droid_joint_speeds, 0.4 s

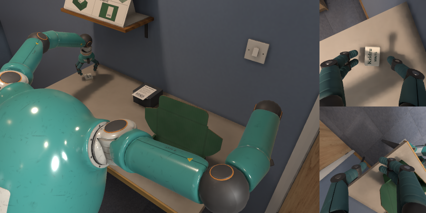R joints 110 131 -90 111 106 -86 -132, 316 -550 192, 1 0 -100, -71 71 -1, 28, tips 0 -23 146, 12 22 147, -12 22 146. L joints 109 63 -111 49 -79 59 -22, 673 501 54, 19 28 -94, 84 -54 1, 68, tips 0 43 145, 12 -42 147, -12 -42 147. Torso joints 404. Base. Camera -317 -591 871, 68 40 -61, 52 -85 2

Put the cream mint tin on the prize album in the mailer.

[0.00, 0.00, 0.00, 0.00, 0.00, 0.00, 0.00, 0.78, 0.000, 0.000, 0.000, 0.000, 0.000, 0.000, 0.000, 0.000, 0.000, -0.20, -0.12, 0.03, -0.15, 0.02, -0.14, -0.02, 0.47, 0.000, 0.000, 0.000, 0.000, 0.000, 0.000, 0.000, 0.000, 0.000, 0.000, 0.000, 0.000, 0.000]
